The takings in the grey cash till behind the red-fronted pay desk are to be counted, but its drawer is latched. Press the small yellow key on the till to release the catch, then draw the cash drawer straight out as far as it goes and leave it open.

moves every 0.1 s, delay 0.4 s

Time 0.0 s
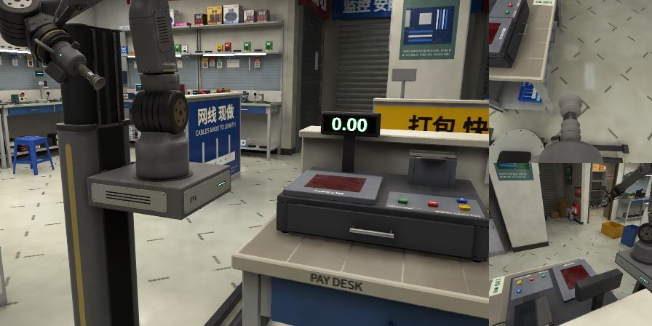C512 R434504424577556470479478405040e434441509

hold
R505501501
R512503502502499500500
R524505503503499501500
R536508504503499501500
R545510505503499501500
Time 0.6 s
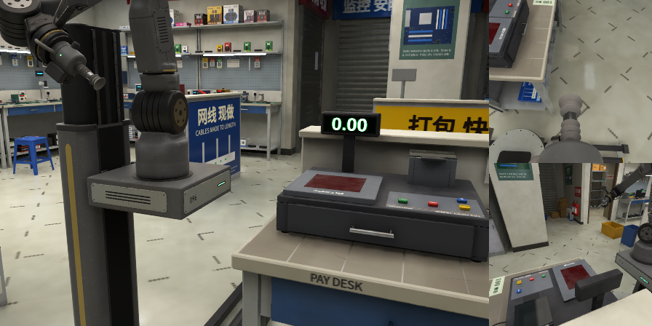C512 R435504424577556470479478405040e434441509

R549511506503498501500
R550512507504498501500
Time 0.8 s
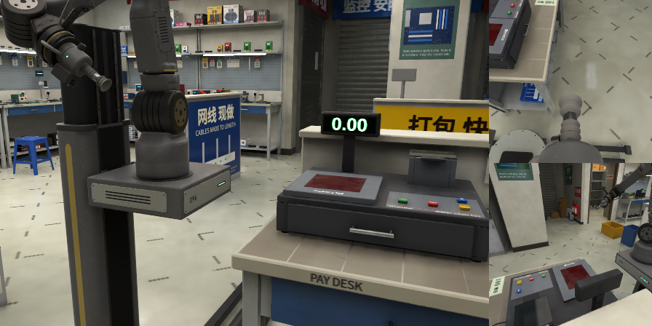C512 R438505424577557472480480404040e435441509

R550511507504499500500
R550511506504499501500
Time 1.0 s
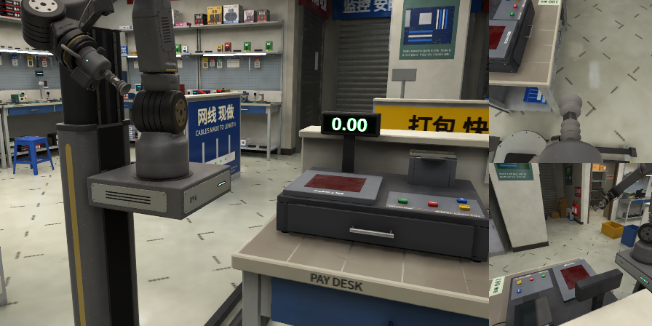C512 R447507425577558474481482404040e436441512

R550511506504498501500
R550512506504498501500
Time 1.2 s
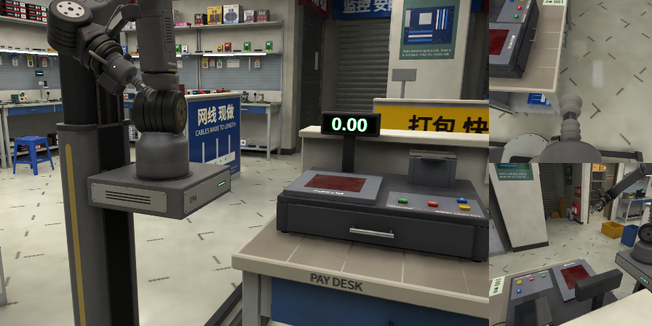C512 R458510427577559476482484403040e437440514

R550512506504498500500
R550512506503499500500
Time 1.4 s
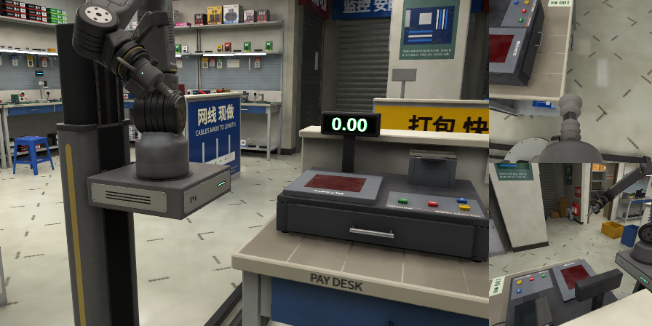C512 R470512428577560479483487402040e439440515

R550513506503499501500
R550513507503498501500
